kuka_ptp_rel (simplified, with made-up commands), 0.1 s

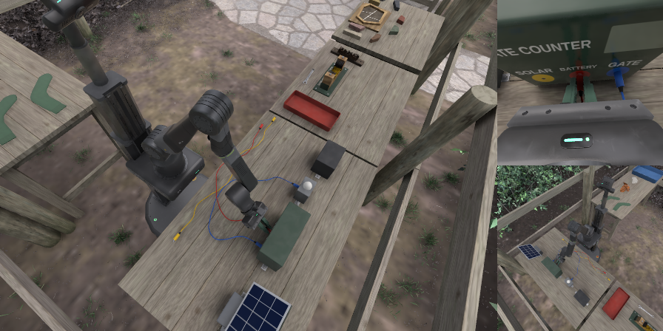R joints -8 46 104 20 -18 -13, 622 -2 54, 73 0 -68, 0 -100 0, 12. Torso joints 482. Base. Camera 667 -315 1087, -24 44 -86, 83 56 5

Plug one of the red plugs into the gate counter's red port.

PTP_REL {A1 0.19, A2 0.19, A3 -0.63, A4 0.01, A5 0.46, A6 -0.19}
GRIP(0.0)
SET_base({forward -0.3, left 0.0, turn_left 0.00})
